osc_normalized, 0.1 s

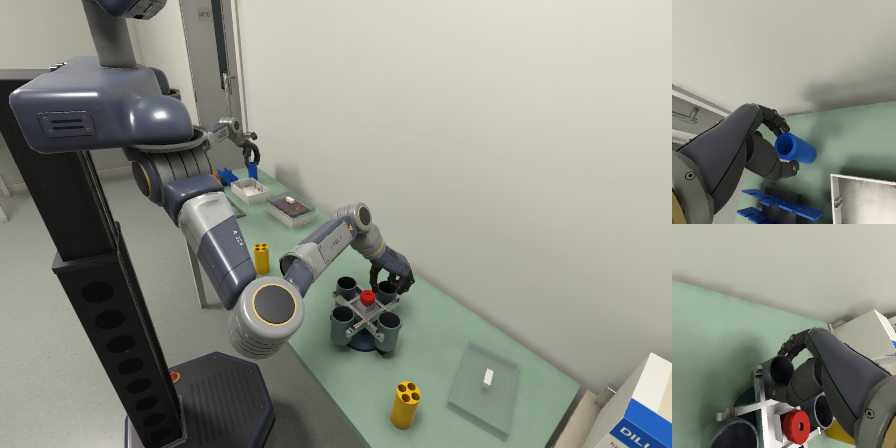R 506 -329 112, -1 -1 -100, 92 -38 -1, 46, tips 15 14 124, 24 75 126, 6 76 126, -10 43 56, -22 42 51. L 448 706 90, 0 0 -100, -77 -64 0, 48, tips 15 -15 125, 24 -78 125, 6 -79 125, -10 -40 66, -21 -39 60. Base. Camera 72 -787 657, 43 74 -51, 88 -48 5

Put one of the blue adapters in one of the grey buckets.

[0.000, 0.000, 0.000, 0.000, 0.000, 0.000, -0.04, 0.001, -0.012, 0.001, 0.000, 0.014, 0.002, 0.000, 0.015, 0.001, 0.000, 0.000, 0.000, 0.000, 0.000, 0.000, 0.000, 0.000, 0.000, 0.000, 0.000, 0.000, 0.30, 0.000, -0.022, 0.001, 0.000, -0.009, 0.000, 0.000, 0.000, 0.000, 0.000, 0.000, 0.000, 0.000, 0.000, 0.000, 0.000, 0.000, 0.000]
